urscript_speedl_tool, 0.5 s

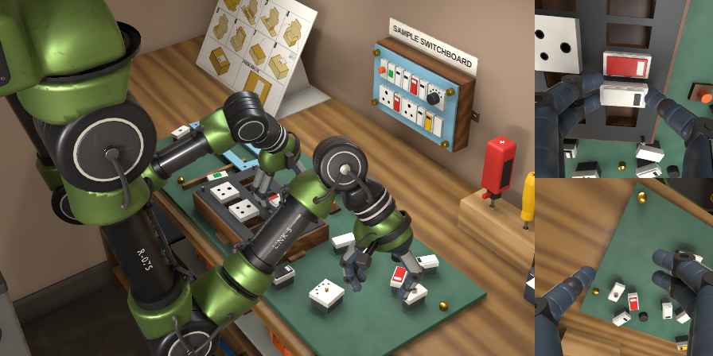R 135 841 848, 0 100 0, -91 0 42, 56, tips 0 -37 146, 12 36 147, -12 36 147. L -25 921 1190, -2 100 0, 84 2 54, 38, tips 0 28 145, 12 -28 146, -12 -28 147. Base. Camera 1006, -3 59 81, 100 6 0

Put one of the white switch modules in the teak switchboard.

speedl(in_tool([0.000, 0.000, 0.000, 0.00, 0.00, 0.00]), a=5) # right
rq_move(141) # right
set_thumb([0.000, 0.000, 0.000]) # right
set_index([0.000, 0.000, 0.000]) # right
set_middle([0.000, 0.000, 0.000]) # right
speedl(in_tool([0.000, 0.000, 0.008, 0.00, 0.00, 0.00]), a=5) # left
rq_move(166) # left
set_thumb([0.000, 0.064, 0.023]) # left
set_index([0.000, -0.054, 0.016]) # left
set_middle([0.000, -0.055, 0.017]) # left
set_base([0.000, 0.000, 0.000])
